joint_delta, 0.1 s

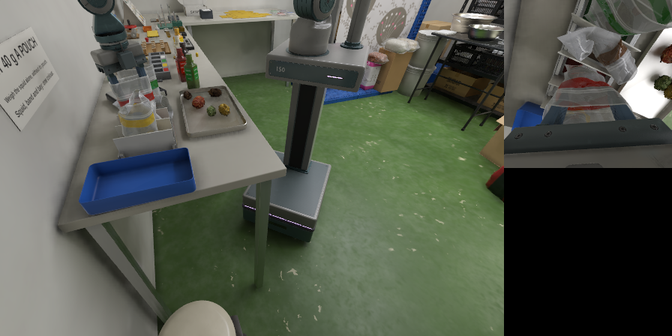R joints 35 55 1 66 0 62 -108, 590 -361 966, -5 4 -100, -96 28 5, 63. Torso joints 602. Base. Camera 1029 191 1236, -69 -30 -66, -40 92 0

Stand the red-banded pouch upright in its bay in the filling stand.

R501513501494500498500503 B500500500
